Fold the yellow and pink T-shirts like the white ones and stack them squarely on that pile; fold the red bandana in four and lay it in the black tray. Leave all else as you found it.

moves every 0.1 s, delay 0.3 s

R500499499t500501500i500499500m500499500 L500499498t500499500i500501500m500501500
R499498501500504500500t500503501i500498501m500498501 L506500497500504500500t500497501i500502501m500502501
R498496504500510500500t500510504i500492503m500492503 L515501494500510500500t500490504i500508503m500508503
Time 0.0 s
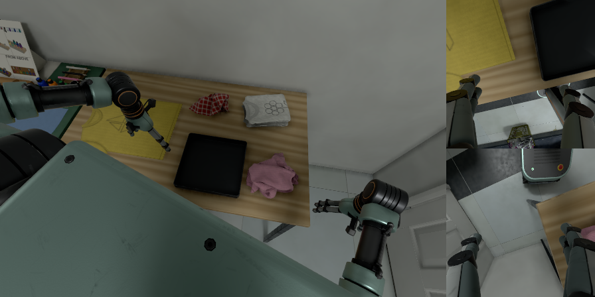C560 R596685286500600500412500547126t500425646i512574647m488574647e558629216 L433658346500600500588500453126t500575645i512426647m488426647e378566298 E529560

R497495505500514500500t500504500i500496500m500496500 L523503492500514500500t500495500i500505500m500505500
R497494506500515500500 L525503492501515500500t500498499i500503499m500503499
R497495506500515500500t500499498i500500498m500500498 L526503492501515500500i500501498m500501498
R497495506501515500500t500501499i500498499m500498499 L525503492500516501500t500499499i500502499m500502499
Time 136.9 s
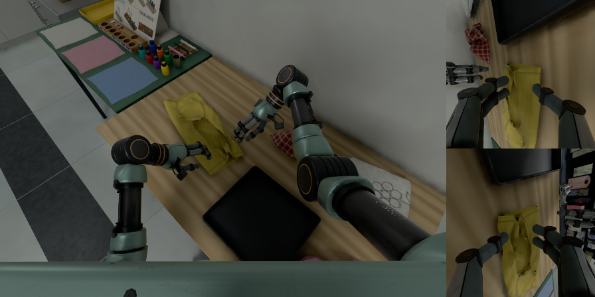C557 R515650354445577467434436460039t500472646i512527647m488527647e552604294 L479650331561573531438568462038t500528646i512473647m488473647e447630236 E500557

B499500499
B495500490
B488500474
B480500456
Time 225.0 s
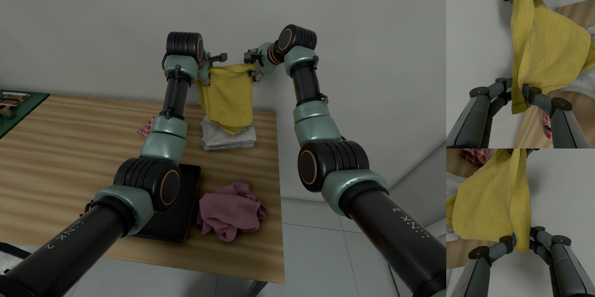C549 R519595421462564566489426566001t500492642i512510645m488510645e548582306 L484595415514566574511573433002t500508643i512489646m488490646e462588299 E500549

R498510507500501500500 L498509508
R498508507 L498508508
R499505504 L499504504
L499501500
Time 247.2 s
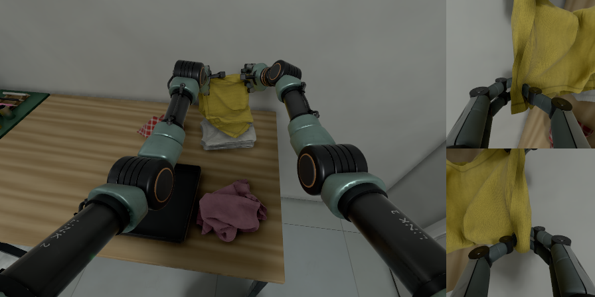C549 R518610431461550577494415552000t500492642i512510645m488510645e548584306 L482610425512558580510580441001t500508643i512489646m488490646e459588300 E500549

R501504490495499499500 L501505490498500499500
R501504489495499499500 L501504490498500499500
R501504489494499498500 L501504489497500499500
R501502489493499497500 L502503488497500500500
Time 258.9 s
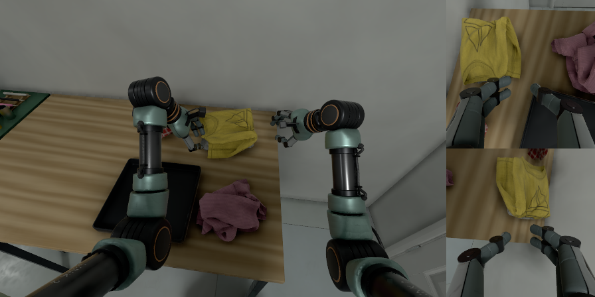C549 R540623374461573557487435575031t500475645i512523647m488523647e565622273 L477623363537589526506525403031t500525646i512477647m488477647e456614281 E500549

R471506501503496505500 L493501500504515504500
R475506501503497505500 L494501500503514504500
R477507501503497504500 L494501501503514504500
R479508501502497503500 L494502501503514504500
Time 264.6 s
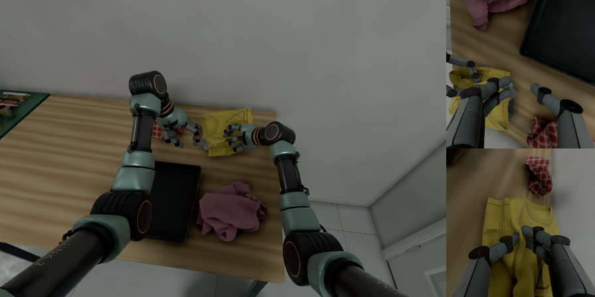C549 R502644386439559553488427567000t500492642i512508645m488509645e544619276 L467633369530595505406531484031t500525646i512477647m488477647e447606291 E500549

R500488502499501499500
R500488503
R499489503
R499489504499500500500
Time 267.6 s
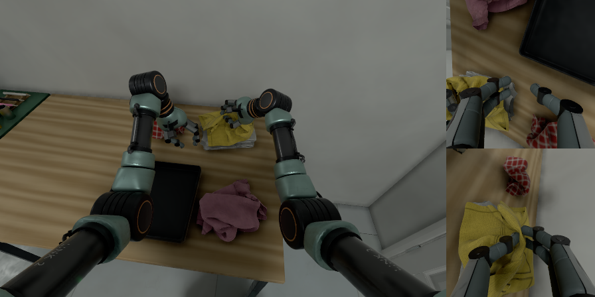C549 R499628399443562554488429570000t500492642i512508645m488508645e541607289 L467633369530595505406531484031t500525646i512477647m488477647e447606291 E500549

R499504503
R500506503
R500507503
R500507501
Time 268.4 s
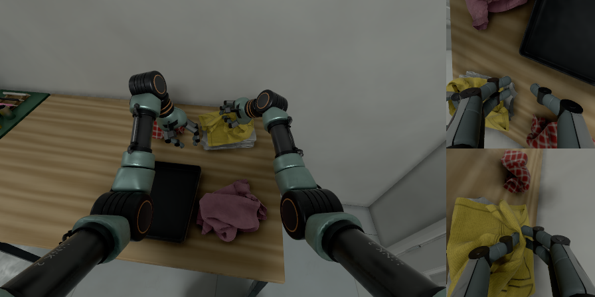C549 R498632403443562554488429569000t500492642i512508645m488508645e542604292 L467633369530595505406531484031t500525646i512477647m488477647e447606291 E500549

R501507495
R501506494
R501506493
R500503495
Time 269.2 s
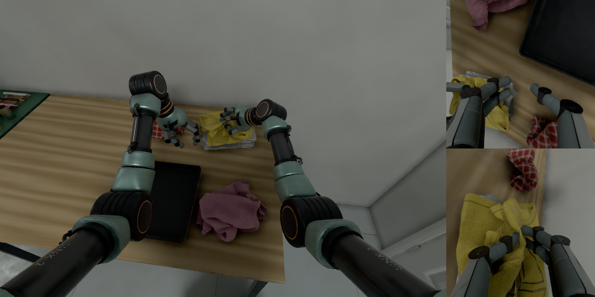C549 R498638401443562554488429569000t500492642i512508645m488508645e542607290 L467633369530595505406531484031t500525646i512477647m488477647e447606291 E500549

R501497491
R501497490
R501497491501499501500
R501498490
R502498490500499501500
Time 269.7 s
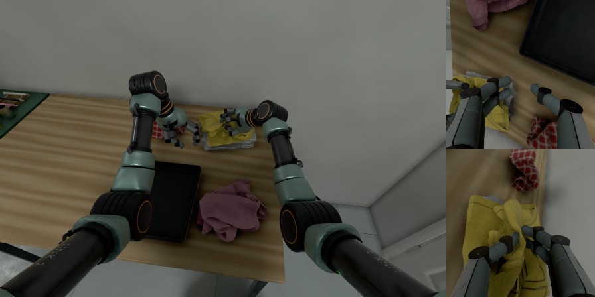C549 R499637398443562554488429569000t500492642i512508645m488508645e542608288 L467633369530595505406531484031t500525646i512477647m488477647e447606291 E500549

R501498490500499501500
R502499491501499501500
R501500491501499501500
R502501491
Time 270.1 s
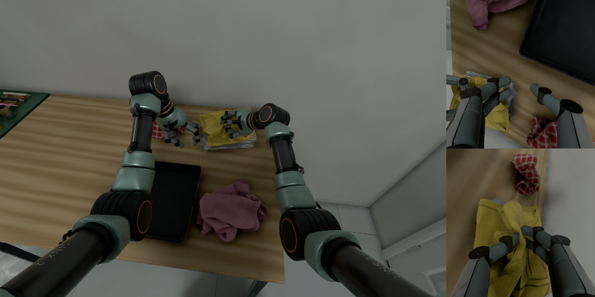C549 R499637395441561553488429569000t500492642i512508645m488508645e542612285 L467633369530595505406531484031t500525646i512477647m488477647e447606291 E500549

R502501491500499501500
R502503490
R501503491501499501500
R501504492
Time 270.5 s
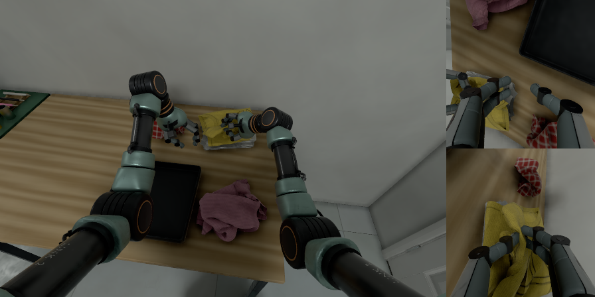C549 R500637392440560553488428568000t500492642i512508645m488508645e542614282 L467633369530595505406531484031t500525646i512477647m488477647e447606291 E500549

R501504493501499500500
R501506494501499500500
R501507495501499501500
R501507497
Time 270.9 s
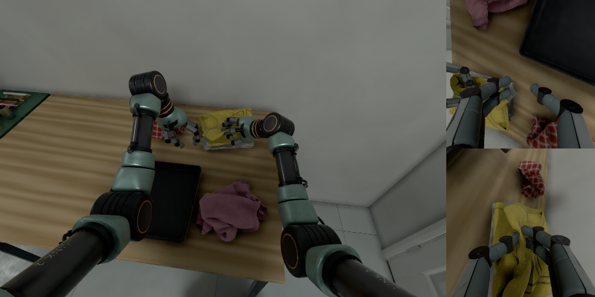C549 R500639388439559553489427567000t500492642i512508645m488508645e542617279 L467633369530595505406531484031t500525646i512477647m488477647e447606291 E500549

R501504498
hold
hold
hold
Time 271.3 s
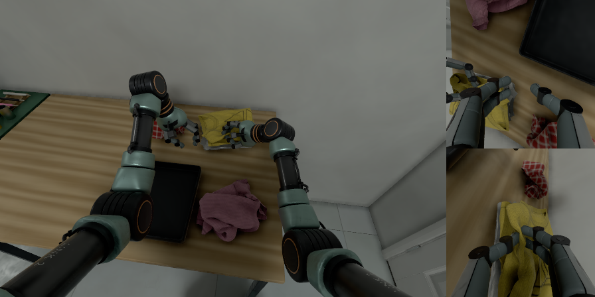C549 R501642387438558553488426567000t500492642i512508645m488508645e543618277 L467633369530595505406531484031t500525646i512477647m488477647e447606291 E500549

hold
Rt500517491i500485493m500485493
Rt500515492i500486494m500486493
Rt500513494i500488495m500488495
Rt500506498i500494498m500494498
Rt500496502i500503501m500503501
Rt500493502i500506501m500505501
Rt500493502i500506501m500506501
hold
Rt500496501i500503500m500503500
Rt500498500i500502500
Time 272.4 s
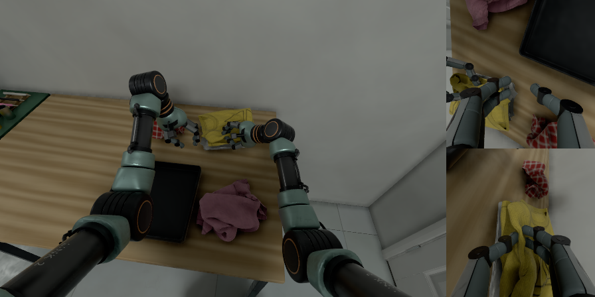C549 R501643387438558553488426567005t500489644i512511646m488511646e543618277 L467633369530595505406531484031t500525646i512477647m488477647e447606291 E500549

Rt500497500i500504500m500503500
Ri500503500
hold
hold
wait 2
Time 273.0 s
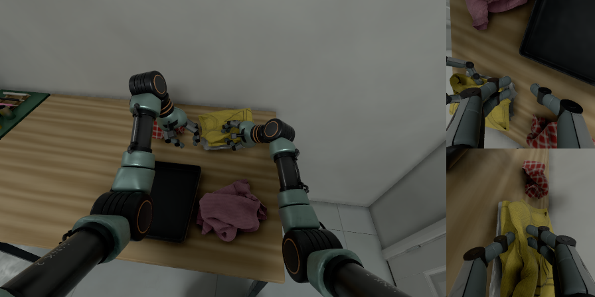C549 R501643387438558553488426567019t500482645i512518646m488517647e543618277 L467633369530595505406531484031t500525646i512477647m488477647e447606291 E500549

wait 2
R501497498499500498500t500499500m500501500
R502495496499500497500i500501500
R503493495498500496500
R505493494498501496500
R506493494498501497500
R506493494498500497500
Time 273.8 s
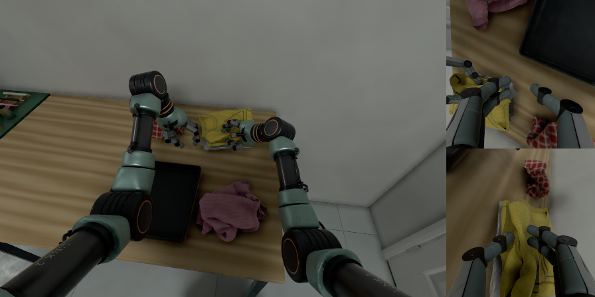C549 R501642386439560552486428568021t500481645i512518646m488518647e543618277 L467633369530595505406531484031t500525646i512477647m488477647e447606291 E500549

R507493493497500497500
R508492492497500497500
R510492490497501497500
R511492489497501497500i500499500
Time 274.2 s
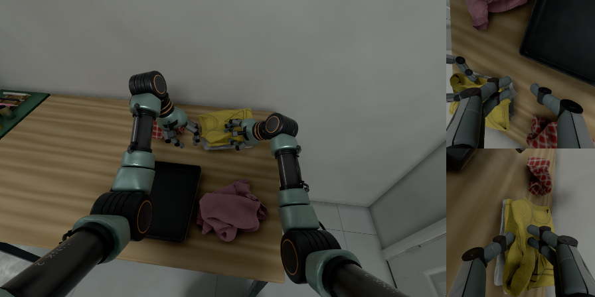C549 R504639384443565551483431570021t500480645i512519647m488519647e542618277 L467633369530595505406531484031t500525646i512477647m488477647e447606291 E500549

R513491487498501497500
R515490486498502497500t500501500m500499500
R516490485498503496500
R517491485498504496500
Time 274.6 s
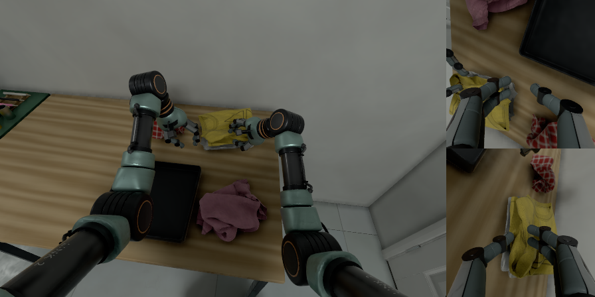C549 R508636380446569548481434573021t500480645i512519646m488519647e543619276 L467633369530595505406531484031t500525646i512477647m488477647e447606291 E500549

R517492488498504496500i500499500m500499500
R517493490498505495500i500500501
R517495494499506495500t500504499i500498499m500497499
R517495496499506494500t500502500i500498500m500498500
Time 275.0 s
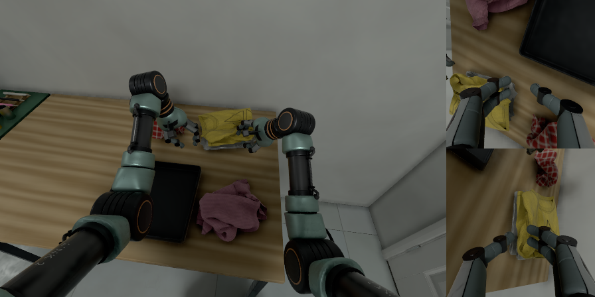C549 R514633375452573549481437575020t500481645i512518646m488518647e544621273 L467633369530595505406531484031t500525646i512477647m488477647e447606291 E500549

R519495497499506494500t500504499i500496499m500496499
R519495497499507494500t500501500i500498500m500498500
R520497498499507495500t500503499i500498499m500497499
R519498499499506496500t500508497i500494498m500494498
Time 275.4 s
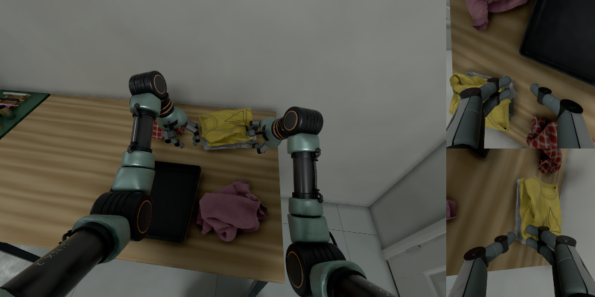C549 R523631373462577551483440578015t500484645i512516646m488516646e545622272 L467633369530595505406531484031t500525646i512477647m488477647e447606292 E500549

R513498499499504497500t500501500i500499500m500499500
Rt500503499i500497499m500497499
Rt500496502i500502501m500503501
R499499499i500502501m500503501
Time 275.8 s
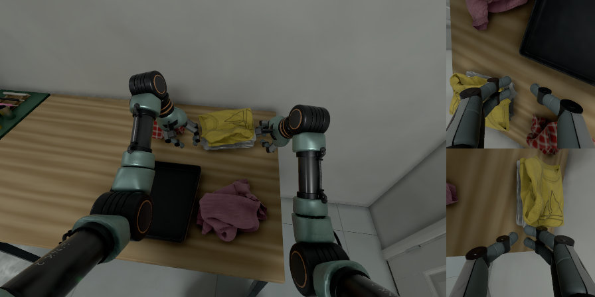C549 R531631372472580553486442581006t500489643i512512645m488511645e547622272 L467633369530595505406531484031t500525646i512477647m488477647e447606292 E500549

R499499499500501501500t500494501i500505501m500505501
R498497502499506504500t500496501m500504501
R496494506497512507500t500495501i500505501m500505501
R495492508496516509500
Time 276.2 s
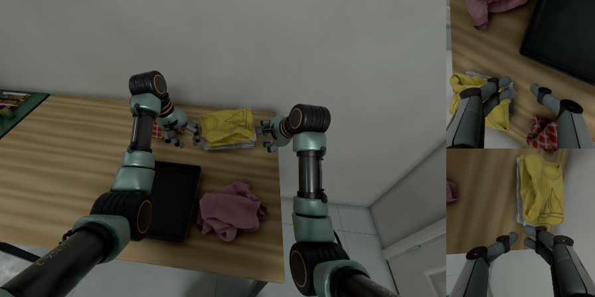C549 R531630372473581553486443581010t500486645i512513646m488513646e547622272 L467633369530595505406531484031t500525646i512477647m488477647e447606292 E500549

R494493507496516509500t500496500i500504500m500504500
R495493507497515509500t500497500m500503500
R495493507497515510500t500497500i500503500m500503500
R496494507497514510500t500497500i500503500m500503500
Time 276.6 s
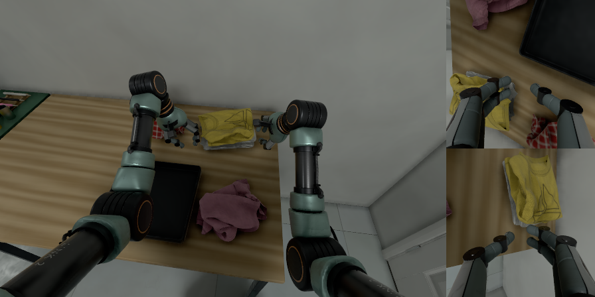C549 R530629375474580553504445584019t500481646i512518647m488518647e545621274 L467633369530595505406531484031t500525646i512477647m488477647e447606292 E500549

R496494508497514509500t500496500i500504500m500504500
R496495508497514509500m500504500
R495495507496513509500t500497500i500503500
R495495507497513509500t500497500i500503500m500503500
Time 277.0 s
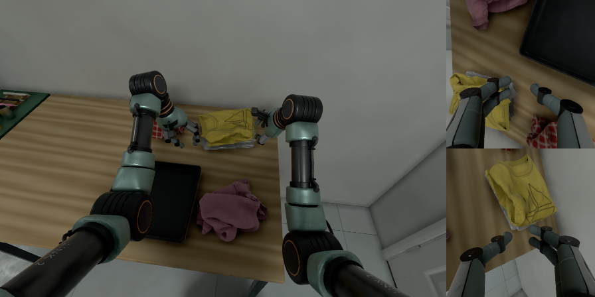C549 R528626378475579555531453582028t500477646i512522647m488522647e543619276 L467633369530595505406531484031t500525646i512477647m488477647e447606291 E500549

R495495508497513508500t500497500i500504500m500503500
R496496508497512508500t500497500m500503500
R496496508497512508500t500497500i500503500m500503500
R496497507498511508500
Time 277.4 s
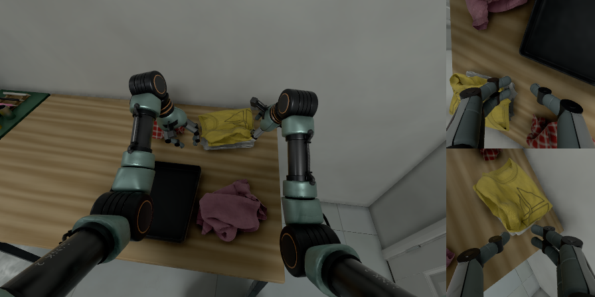C549 R526625382475579556550461578034t500474646i512525647m488525647e542617279 L467633369530595505406531484031t500525646i512477647m488477647e447606291 E500549

R496497507498511507500t500498500i500502500m500502500
R496497507498511507500
R496498508498510507500
R496498508498510507500
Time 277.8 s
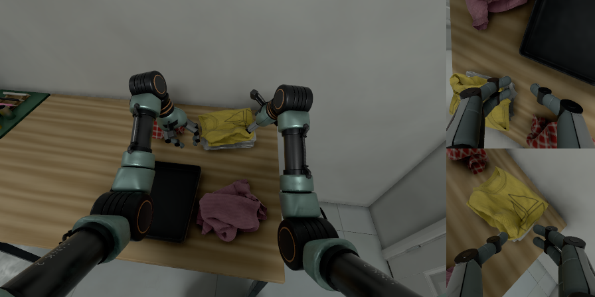C549 R524623386476579557568472568042t500470646i512529647m488529647e541614282 L467633369530595505406531484031t500525646i512477647m488477647e447606291 E500549

R497498508498510506500
R496499507498510506500
R496499508499509505500
R496499508499508505500
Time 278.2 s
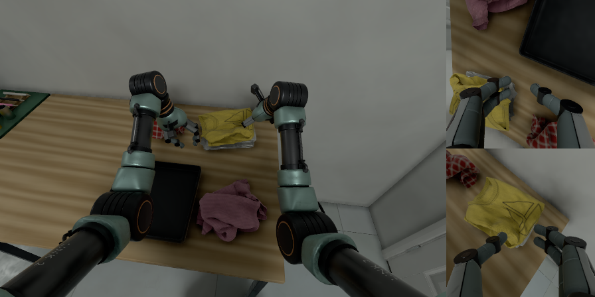C549 R522623389477578557580482557043t500469646i512530647m488529647e540612284 L467633369530595505406531484031t500525646i512477647m488477647e447606291 E500549

R497500508499508505500
R497502509499508504500
R496501509500508504500
R496501509500508504500
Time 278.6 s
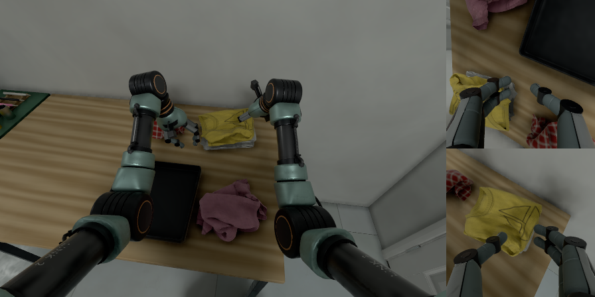C549 R521623393478578558588490547043t500469646i512530647m488529647e539610286 L467633369530595505406531484031t500525646i512477647m488477647e447606291 E500549

R496502508500507504500
R496503509500507503500
R497503509501507502500
R497503509501506502500
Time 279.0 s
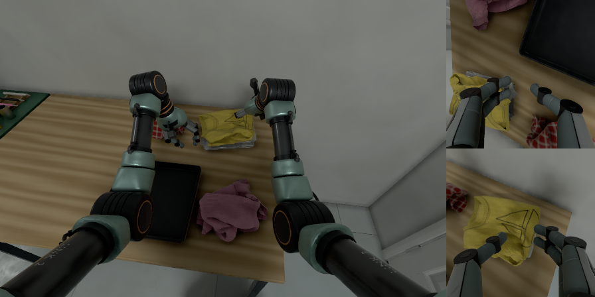C549 R519624398480578560593495537043t500469646i512530647m488529647e538608288 L467633369530595505406531484031t500525646i512477647m488477647e447606291 E500549

R497503509501505502500
R496503508501505502500
R497504508501505502500
R497504507501504502500
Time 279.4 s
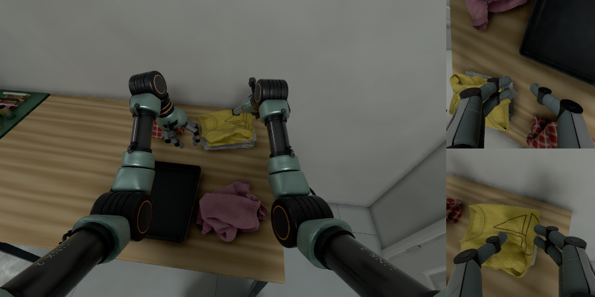C549 R518626401483577562596498529043t500469646i512530647m488529647e537606290 L467633369530595505406531484031t500525646i512477647m488477647e447606291 E500549

R498504507501503501500
R498504506500503501500
R499504505500502501500
R499504504
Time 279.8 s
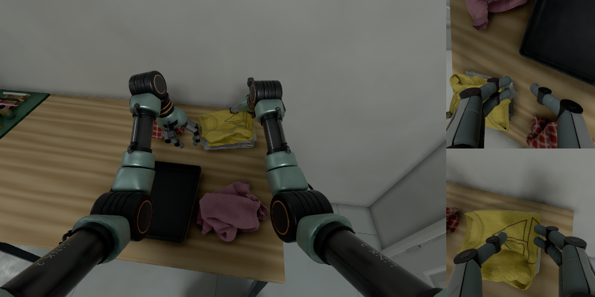C549 R516628406485576564598501522043t500469646i512530647m488529647e536603291 L467633369530595505406531484031t500525646i512477647m488477647e447606291 E500549

R500503504501501500500
R500501502
hold
hold
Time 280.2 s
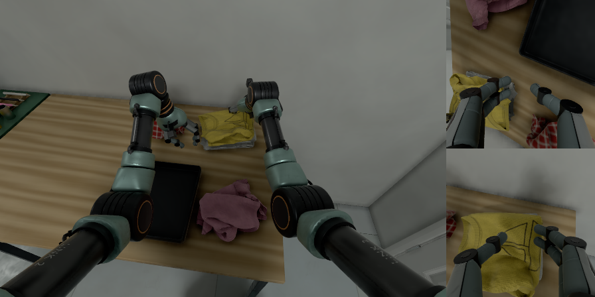C549 R516630408486575564598502519043t500469646i512530647m488529647e537601293 L467633369530595505406531484031t500525646i512477647m488477647e447606291 E500549

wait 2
R500501500
R499504502500501500500
R500505502
R499505502
R500505502
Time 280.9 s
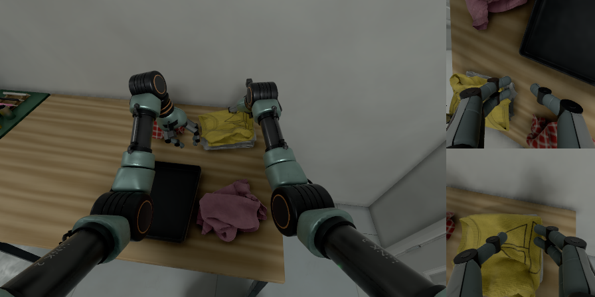C549 R516631409487575565598502519043t500469646i512530647m488529647e537601293 L467633369530595505406531484031t500525646i512477647m488477647e447606291 E500549

R500506501
R500506501
R500506501500501499500
R500505501
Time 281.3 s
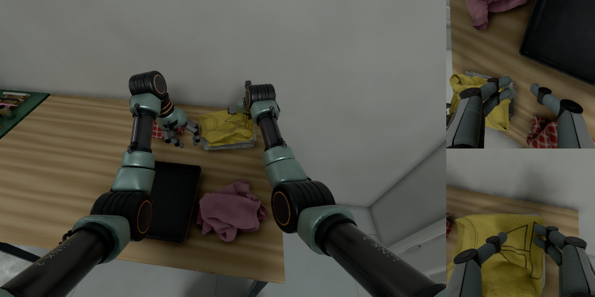C549 R515634411487575565598502518043t500469646i512530647m488529647e537599294 L467633369530595505406531484031t500525646i512477647m488477647e447606291 E500549

R499506501
R500505501501500500500
R500504501
R500503501501500500500
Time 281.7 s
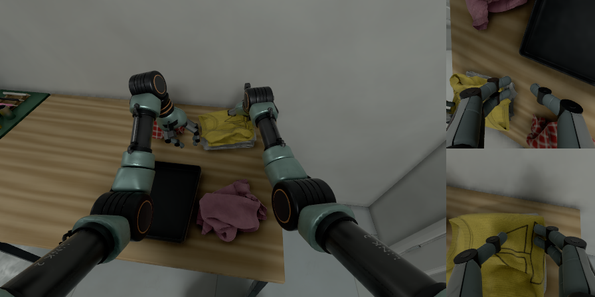C549 R515637412488575565599501517043t500469646i512530647m488529647e537598295 L467633369530595505406531484031t500525646i512477647m488477647e447606291 E500549

R500501502
R500501503502500500500
R499501503503500500500
R499501504503500500500
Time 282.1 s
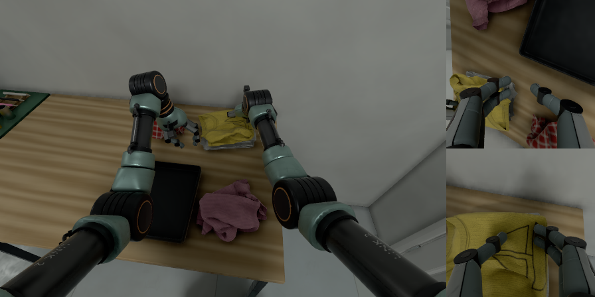C549 R515639413488575565599501517043t500469646i512530647m488529647e537598296 L467633369530595505406531484031t500525646i512477647m488477647e447606291 E500549

R499501504503500500500
R500500505504500501500
R500500505504500501500m500501499
R500500505504500501500
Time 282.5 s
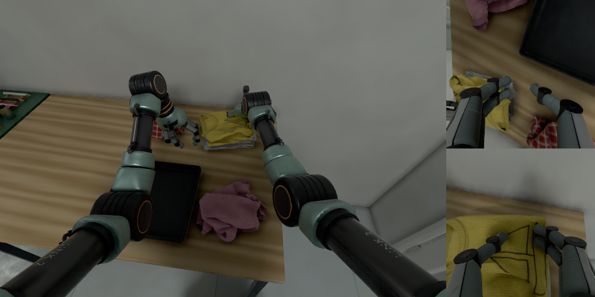C549 R514640415488573568599500517043t500469646i512530647m488529647e537596297 L467633369530595505406531484031t500525646i512477647m488477647e447606291 E500549

R499500505504500500500
R499500504504500501500
R499500503504500501500
R500501502
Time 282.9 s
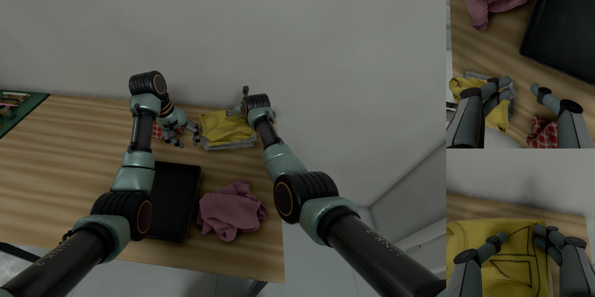C549 R514641418488569571599500517044t500469646i512530647m488530646e538595298 L467633369530595505406531484031t500525646i512477647m488477647e447606291 E500549

R500499501502500500500
Rm500501501
R501497498
R501495498m500500501
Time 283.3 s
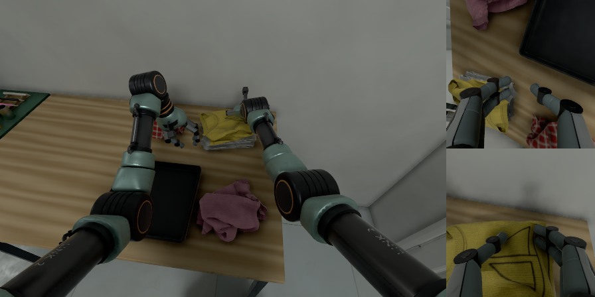C549 R514641420487565575599500517044t500469646i512530647m488530646e538594298 L467633369530595505406531484031t500525646i512477647m488477647e447606291 E500549

R500494498
R500491498501500500500
R500489498
R501488498
